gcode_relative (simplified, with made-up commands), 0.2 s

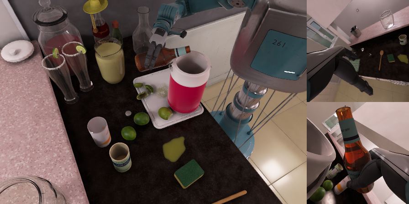R 409 -456 259, 64 -6 -76, 76 15 63, 47, tips 15 8 125, 21 67 125, 5 73 125. L 410 -11 595, 0 0 -100, -100 0 0, 96, tips 15 12 123, 21 -106 124, 4 -106 125. Camera 924 -229 808, -54 -22 -81, -40 91 2

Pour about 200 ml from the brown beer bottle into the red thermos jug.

T1 G91 G1 X0.8 Y-1.0 Z3.3 A-3.9 B-2.6 C0.1 S31.6
